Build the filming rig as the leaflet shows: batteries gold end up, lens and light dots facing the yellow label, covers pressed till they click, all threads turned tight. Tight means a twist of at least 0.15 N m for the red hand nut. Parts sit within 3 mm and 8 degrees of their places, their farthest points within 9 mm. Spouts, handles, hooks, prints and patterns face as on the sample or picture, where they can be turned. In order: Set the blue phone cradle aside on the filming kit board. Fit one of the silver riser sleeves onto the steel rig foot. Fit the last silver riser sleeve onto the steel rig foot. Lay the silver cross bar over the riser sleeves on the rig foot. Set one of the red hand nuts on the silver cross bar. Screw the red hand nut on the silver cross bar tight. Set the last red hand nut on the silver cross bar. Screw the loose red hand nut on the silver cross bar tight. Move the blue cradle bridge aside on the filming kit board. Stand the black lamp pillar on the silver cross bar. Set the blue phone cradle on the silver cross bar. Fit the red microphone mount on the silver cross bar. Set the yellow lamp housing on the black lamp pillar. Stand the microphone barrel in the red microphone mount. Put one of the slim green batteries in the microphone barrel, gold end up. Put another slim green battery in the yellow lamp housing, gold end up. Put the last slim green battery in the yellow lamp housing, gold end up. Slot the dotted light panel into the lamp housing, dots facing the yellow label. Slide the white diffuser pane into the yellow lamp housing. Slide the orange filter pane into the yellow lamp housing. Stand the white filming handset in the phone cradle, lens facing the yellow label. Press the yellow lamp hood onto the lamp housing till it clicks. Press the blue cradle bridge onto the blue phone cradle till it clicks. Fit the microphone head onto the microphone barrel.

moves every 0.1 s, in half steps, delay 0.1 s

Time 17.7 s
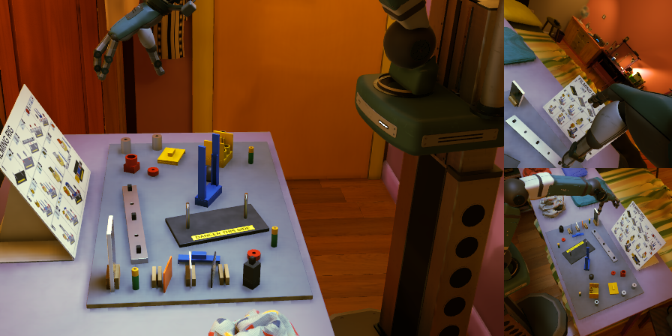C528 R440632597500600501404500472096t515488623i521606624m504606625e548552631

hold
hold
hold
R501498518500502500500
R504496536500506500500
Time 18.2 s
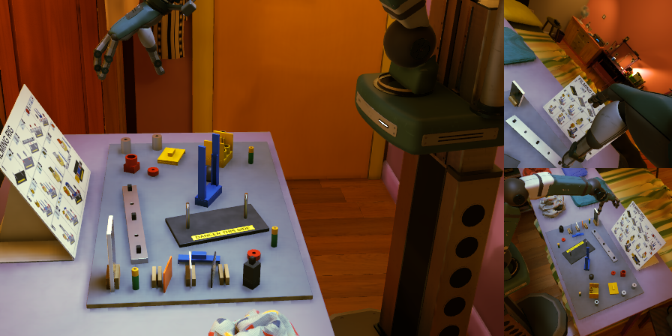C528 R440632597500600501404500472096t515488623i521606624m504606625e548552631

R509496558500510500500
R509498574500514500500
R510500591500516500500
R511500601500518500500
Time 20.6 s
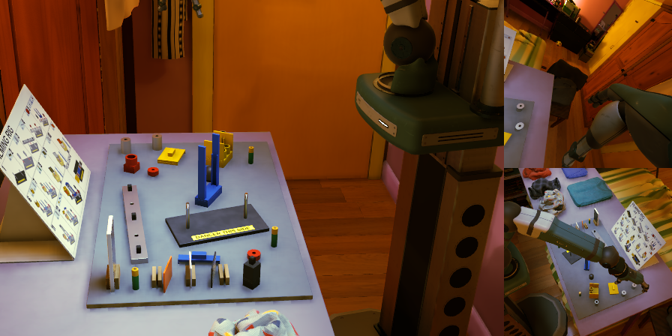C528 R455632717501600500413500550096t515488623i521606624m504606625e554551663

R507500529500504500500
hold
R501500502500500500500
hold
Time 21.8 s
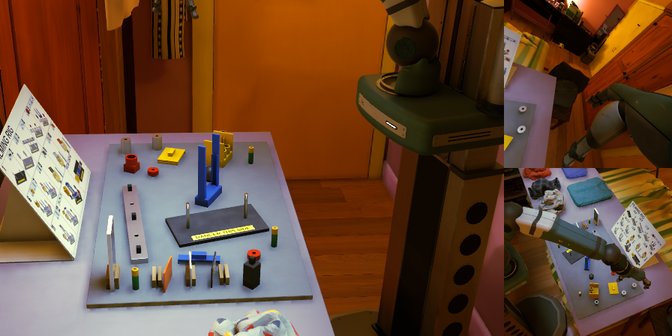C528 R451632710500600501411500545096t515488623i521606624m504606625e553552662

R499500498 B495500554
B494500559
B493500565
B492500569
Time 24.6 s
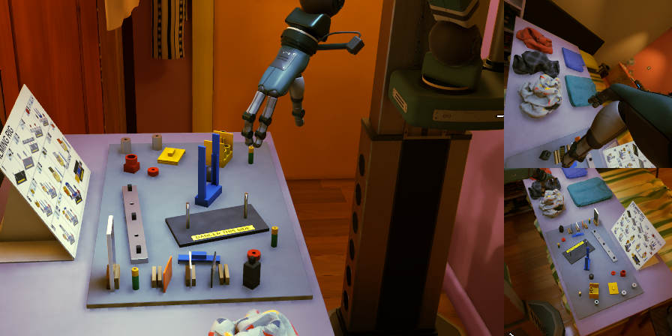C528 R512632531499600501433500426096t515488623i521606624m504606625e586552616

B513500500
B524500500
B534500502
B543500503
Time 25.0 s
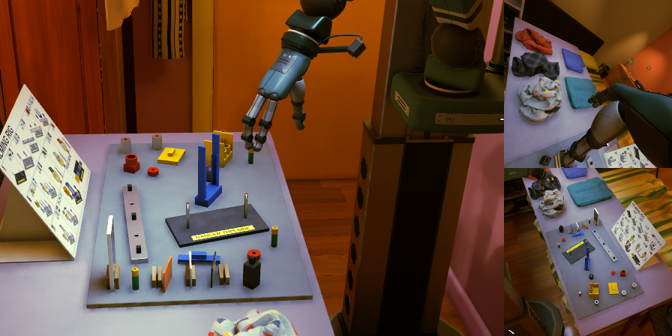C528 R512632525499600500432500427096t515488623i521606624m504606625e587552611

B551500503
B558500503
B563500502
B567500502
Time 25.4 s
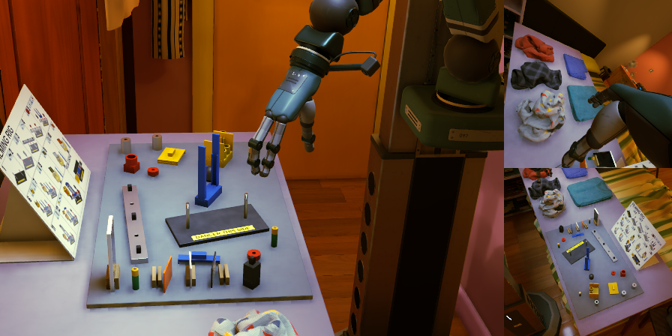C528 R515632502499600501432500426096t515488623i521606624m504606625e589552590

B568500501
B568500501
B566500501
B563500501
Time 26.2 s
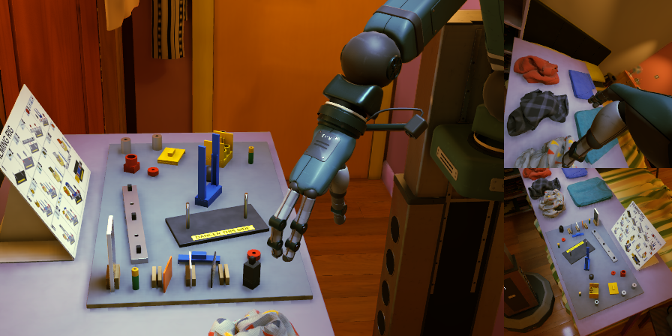C528 R521632448499600501433500426096t515488623i521606624m504606625e595552536

B524500500
B513500500
B504500497
B500500489
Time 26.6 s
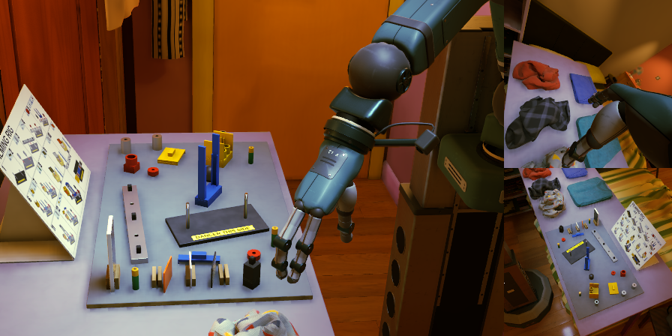C528 R522632439499600501433500426096t515488623i521606624m504606625e596552525

B499500477
B500500464
B500500453
R499500502 B500500444
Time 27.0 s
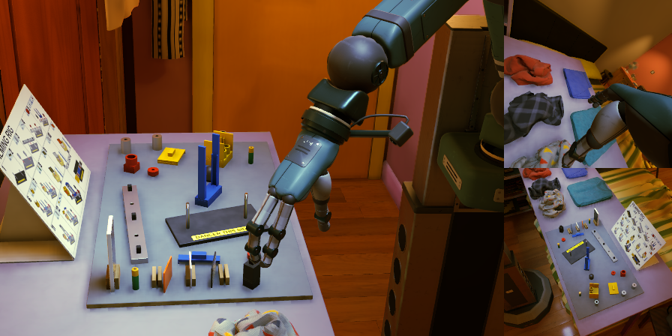C528 R512632448499600501427500431096t515488623i521606624m504606625e594552527

B500500436
B500500430
R498500501 B500500425
B500500422
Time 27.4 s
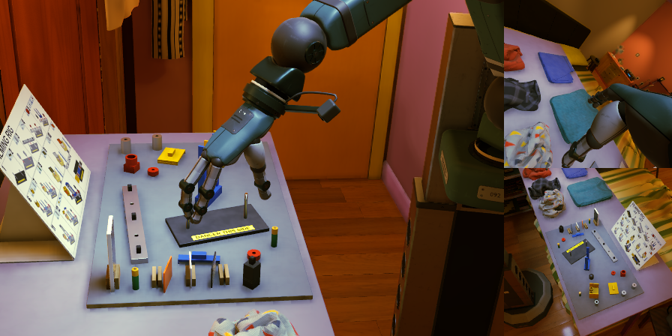C528 R490632472500600501415500447096t515488623i521606624m504606625e586552533

B500500422
B500500423
B500500425
R500500500 B499500431
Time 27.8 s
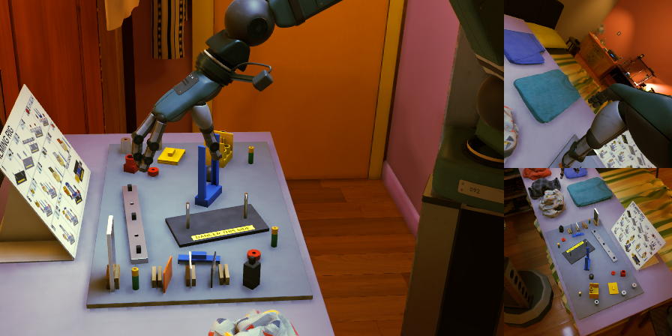C528 R471632506500600501405500468096t515488623i521606624m504606625e578552543

B499500438
B500500446
B500500455
R499500498 B500500467
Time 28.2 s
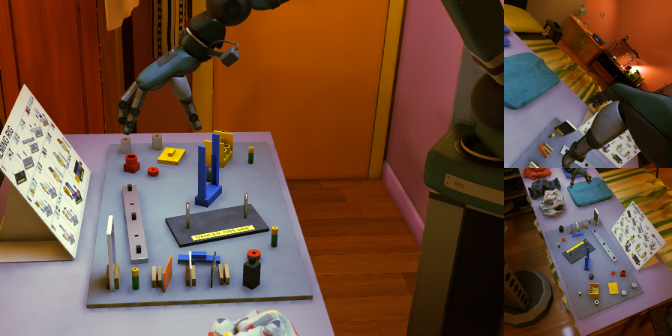C528 R462632534500600501401500485096t515488623i521606624m504606625e573552552

B500500479
R502500499 B500500491
R501500496
hold
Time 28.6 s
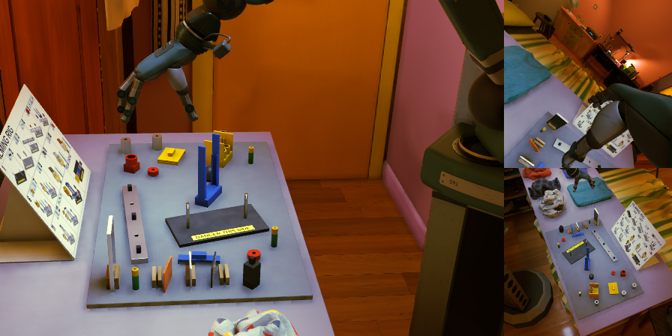C528 R460632543500600501400500491096t515488623i521606624m504606625e572552556

hold
R501500502
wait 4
Ri501500500m501500500
Ri502500500
Rm502500500
hold
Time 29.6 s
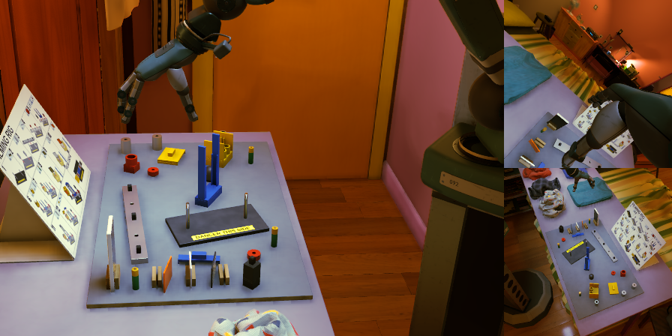C528 R460632543500600501400500491096t515488623i522605624m505606625e572552556

Ri501500500
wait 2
R504506513500502500500t500504501i500494501m500495500
R507514531500506500500t500511501i500485501m500488500
R511524551500508500500t500512501i500486501m500488500
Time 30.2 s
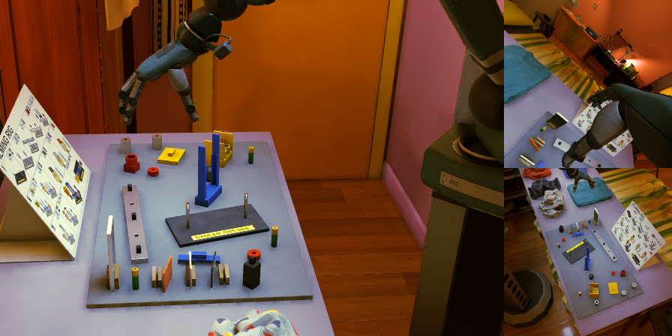C528 R461633544500600501400500492096t515490624i524602625m506604625e572552556

R513532567502510499500t500513500i500489500m500488500
R517540580502512499500t500511500i500489500m500488500
R518546591502514501500t500512500i500489500m500488500
R519550594502516501500t500512500i500491500m500488500
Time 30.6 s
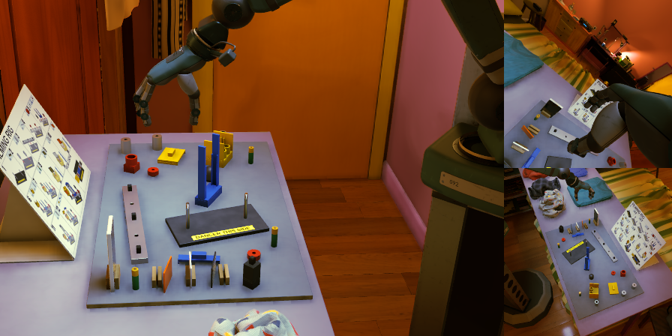C528 R464640559500600502400500500066t515506624i524585626m506588625e573551559

R519550594502516499500t500511500i500498500m500497500
R520550596502516499500t500502500i500498500m500496500
R520548596502516499500t500503500i500496500m500497500
R522548596502516499500t501515498i499489499m500489498
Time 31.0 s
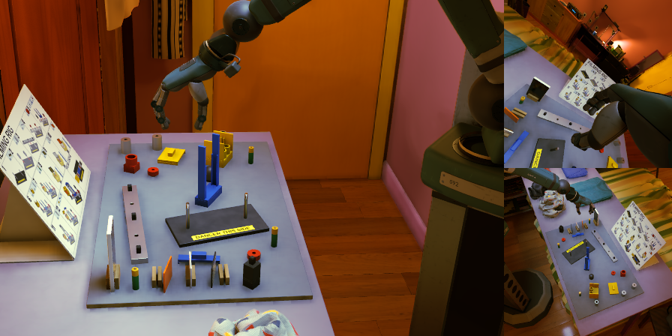C528 R468651579500600503401500512049t515515624i524579626m506580625e572552565

R522548596502516499500t500505499i500497499m500498499
R520550596502516499500t500497500i500503500m500501500
R520550596502516499500
R521548594502514499500
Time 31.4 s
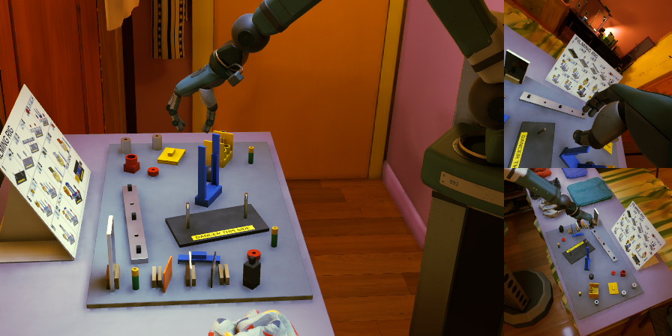C528 R472662599501600504403500524042t515520624i523576625m506577625e569555572

R521546592502514499500
R518542584502514499500
R516538575502512501500
R514530563502510501500
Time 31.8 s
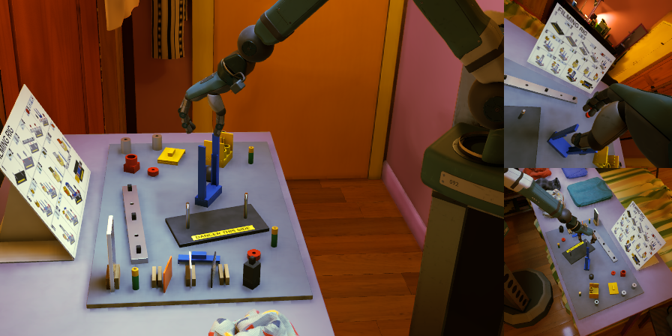C528 R476671617502600504406501534047t515516624i523578626m506577625e565560580

R513524550502508499500
R510520535
R504516522502502499500
R503510510
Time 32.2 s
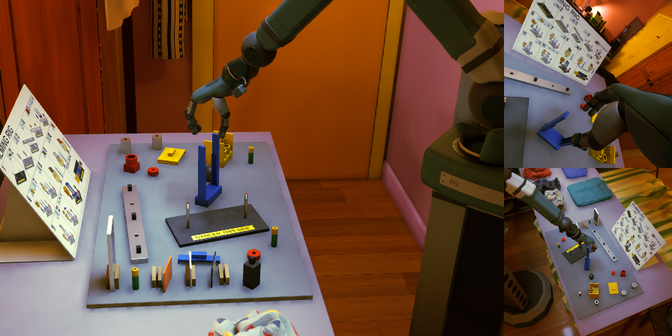C528 R478676626503600505408500538047t515516624i523578626m506577625e563563586

hold
hold
hold
hold
R498518501498502501500
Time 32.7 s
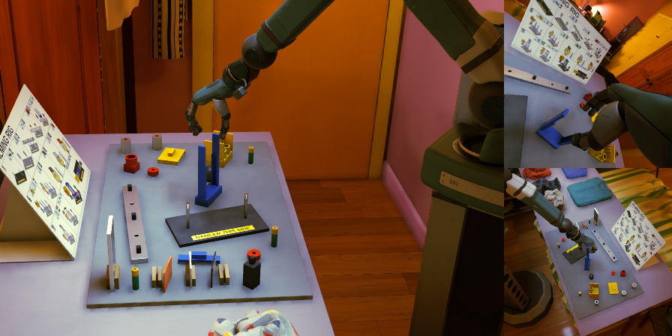C528 R478677627503600506408500539047t515516624i523578626m506577625e562564586

R498536501
R498552501
R500558500
R500564500
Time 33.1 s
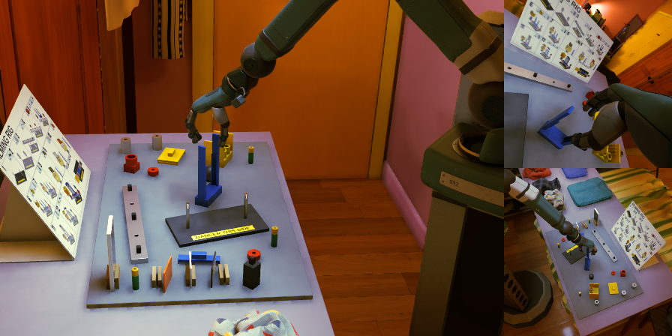C528 R478684627502600505408500539047t515516624i523578626m506577625e559568588

R500564500
R500564500
R500564500
R500564500
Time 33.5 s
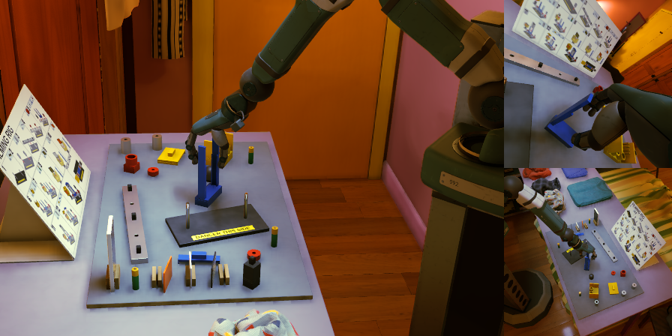C528 R478698627503600505408500539047t515516624i523578626m506577625e553576591

R500562500
R500558500
R501552498
R501540498
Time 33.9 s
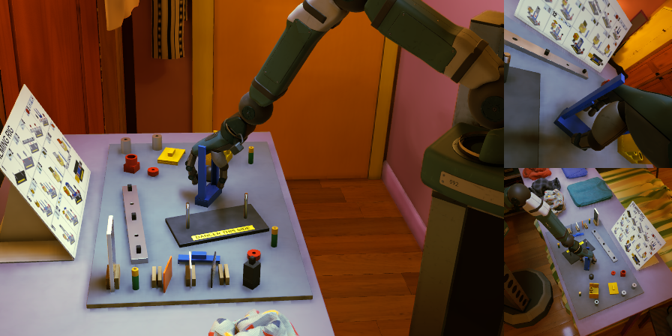C528 R478711627503600505408501539047t515516624i523578626m506578625e548585594

R500528500
R500514500
hold
hold
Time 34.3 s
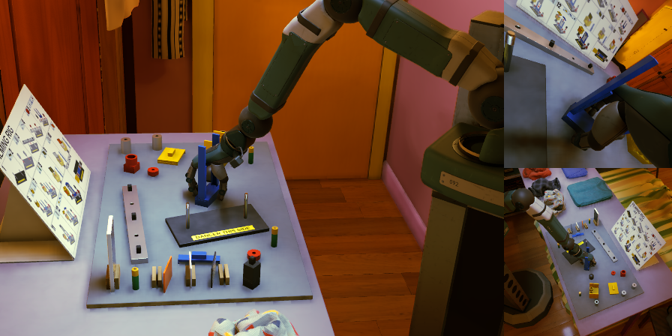C528 R478718627502600505408500539047t515516624i523578626m506577625e546590595

Rt500505500i500495500m500495500
hold
Rt500505500i500495500
Rt500504500i500495500m500495500
Rt500504500i500495500
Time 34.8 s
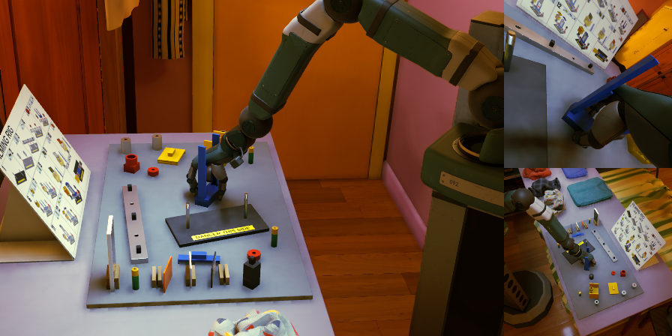C528 R478718627502600505408500539038t515520624i523573626m506573625e546590595

Rt500504500i500495500m500495500
Rt500504500i500494500m500495500
Rt500502500i500498500m500499500
Rt500510498i500496499m500497499
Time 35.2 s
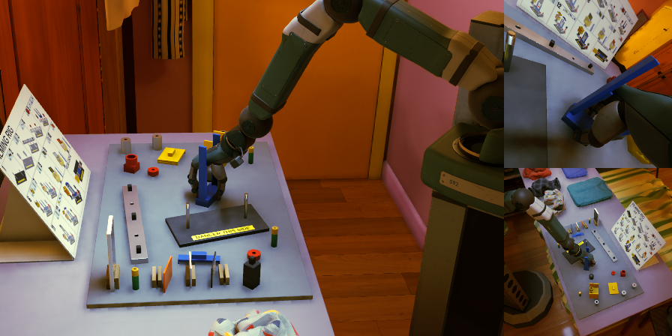C528 R478717627502600505408500539031t515522625i524568626m506568626e546590595

Rt501517496i499493498m500494498
Rt501519495i499492497m500493497
Rt502520495i499490497m500490497
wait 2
R501482502
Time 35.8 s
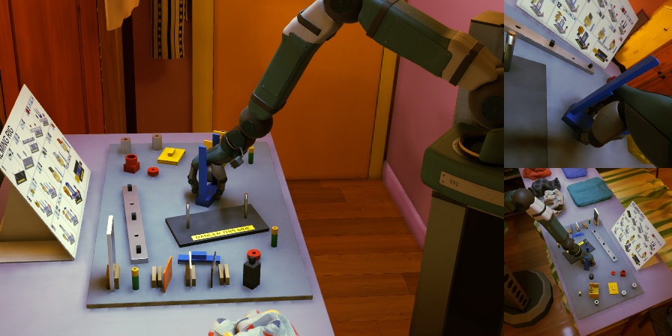C528 R478718627502600505408500539029t515524624i524568625m506568625e546590595

R504462505
R513448521500504500500
R522440539500508500500
R527440550500512500500
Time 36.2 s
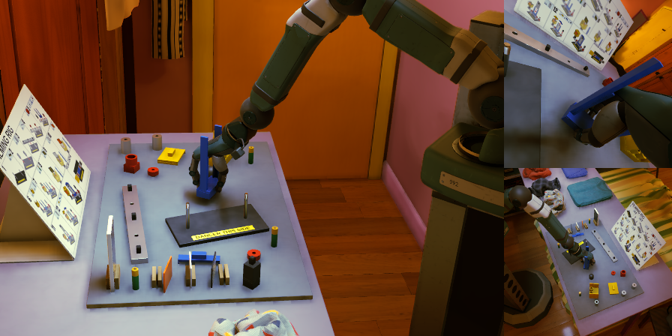C528 R479711628502600505409500540029t515524624i524568625m507568625e549585595

R529442550500512500500
R526450545500510500500
R521460537500508500500
R517472528500506500500
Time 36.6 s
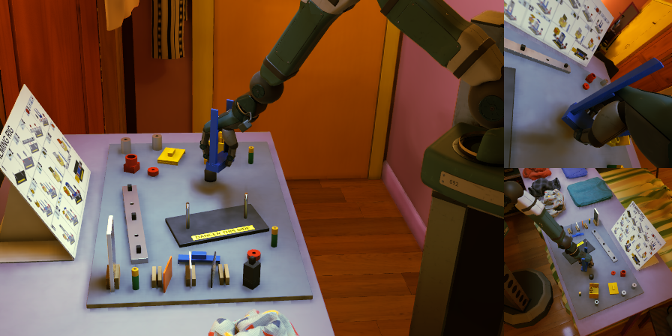C528 R485699638502600505412500548029t515524624i524568625m507568625e556577597

R512480519
R507488510
R504494505500500500500
R501500502
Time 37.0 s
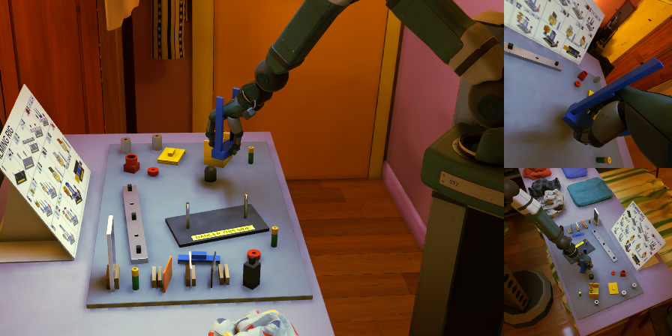C528 R487694643503600505414500550029t515524624i524568625m507568625e559574597

hold
R500500500500500500500
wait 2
B500500503
B500500511
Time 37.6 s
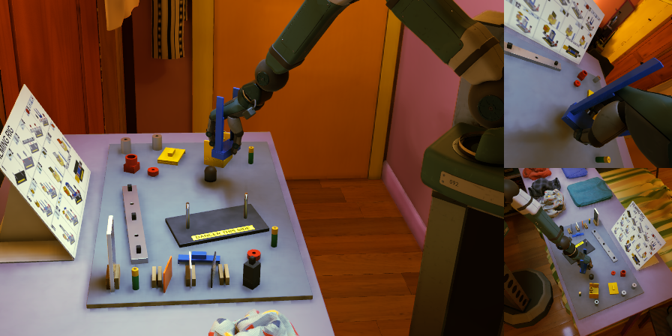C528 R487695643503600505414500550029t515524624i524568625m507568625e559574597

B500500523
R499498498 B500500536
R499498496 B500500547
B500500556
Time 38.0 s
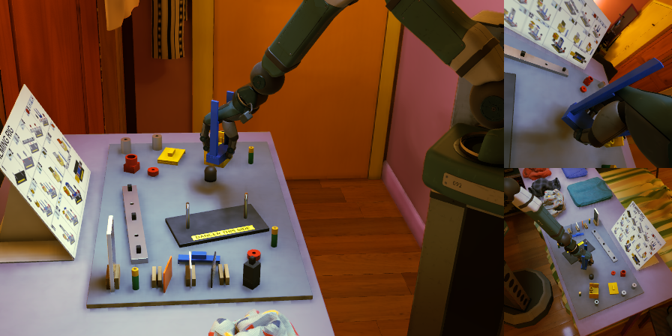C528 R483695634502600505411500545029t515524624i524568625m507568625e558574593

B500500564
B500500571
B500500576
R499500498 B500500578
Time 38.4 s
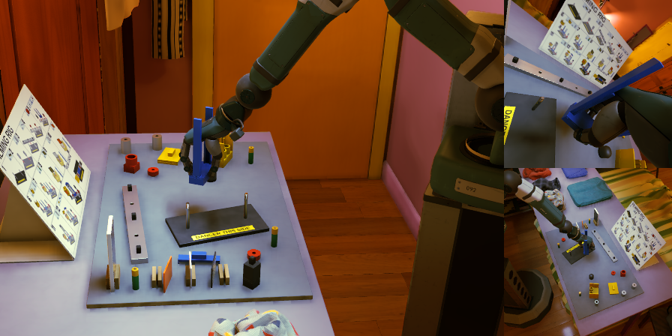C528 R474694607501600505404500527029t515524624i524568625m507568625e555574581

B500500578
B500500577
B500500574
Rt503519495m499490496 B500500568
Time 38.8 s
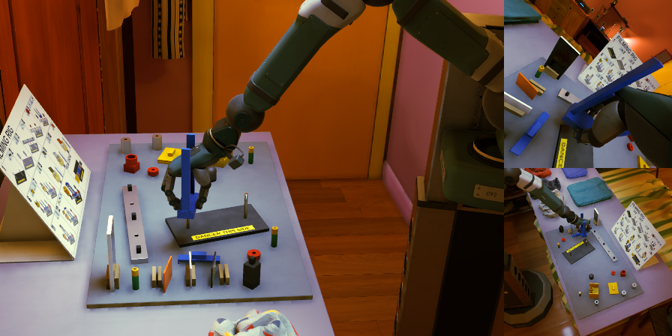C528 R470695571500600505400500504029t515524624i524568625m507568625e554574564

B500500561
B500500552
R501498502 B500500543
B500500531
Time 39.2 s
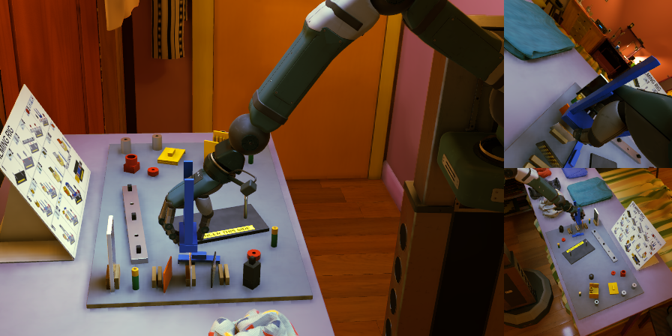C528 R472695542499600505401500486029t517524624i524568625m506567625e557574551

B500500519
R500500500
R501500502 B495500501
B486500499
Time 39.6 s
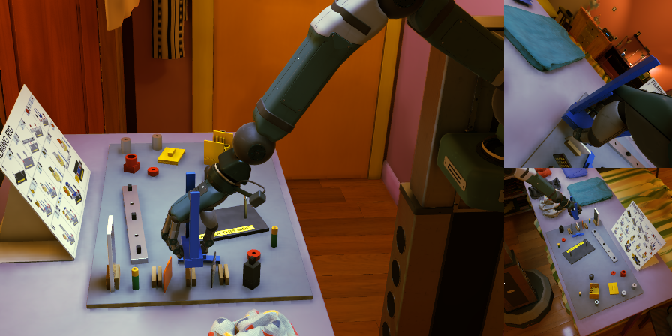C528 R475695533499600505402500479029t517524624i524568625m506567625e558574547

B476500499
R499498502 B467500500
B460500500
Rt500519495i499490498m500491497 B452500500
